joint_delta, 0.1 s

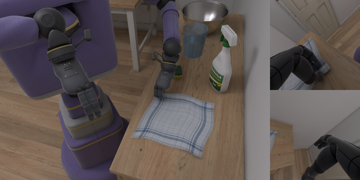R joints 101 14 -93 101 -120 86 -92, 504 0 1093, 0 0 -100, 100 0 0, 83, tips 17 -11 104, 26 92 107, 7 92 107. L joints -6 58 -19 114 65 -42 -26, 353 303 816, 2 -2 -100, -66 75 -3, 17, tips 15 -12 106, 26 -44 107, 7 -44 107. Torso joints 389. Camera 913 -23 1492, -67 25 -70, 44 89 -9

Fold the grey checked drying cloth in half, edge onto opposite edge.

L499496498495502505494483t502486498i500505497m500503498
